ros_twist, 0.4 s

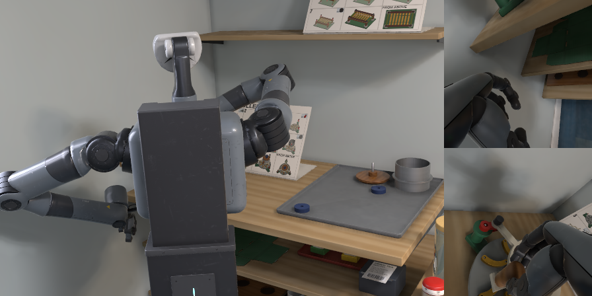R 566 72 953, -1 0 -100, 100 6 -1, 21, tips 15 26 123, 25 64 124, 6 64 124, -14 42 56. L 400 258 723, 0 0 -100, -100 -9 0, 16, tips 18 -24 107, 26 -69 109, 6 -44 75, -13 -40 67. Base. Camera -1277 -104 1530, 96 1 -29, -1 -100 -7

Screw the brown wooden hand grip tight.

right_twist: {linear: {x: 0.004, y: 0.003, z: 0.000}, angular: {x: 0.00, y: 0.00, z: 0.00}}
right_gripper: {position: 0.006}
right_thumb: {thumb_x: 0.000, thumb_y: 0.000, thumb_z: 0.000}
right_index: {index_x: 0.000, index_y: 0.000, index_z: 0.000}
right_middle: {middle_x: 0.000, middle_y: 0.000, middle_z: 0.000}
right_ring: {ring_x: 0.000, ring_y: 0.000, ring_z: 0.000}
left_twist: {linear: {x: 0.000, y: 0.000, z: 0.000}, angular: {x: 0.00, y: 0.00, z: 0.00}}
left_gripper: {position: 0.016}
left_thumb: {thumb_x: 0.000, thumb_y: 0.000, thumb_z: 0.000}
left_index: {index_x: 0.000, index_y: 0.000, index_z: 0.000}
left_middle: {middle_x: 0.000, middle_y: 0.000, middle_z: 0.000}
left_ring: {ring_x: 0.000, ring_y: 0.000, ring_z: 0.000}
cmd_vel: {linear: {x: 0.000, y: 0.000}, angular: {z: 0.000}}
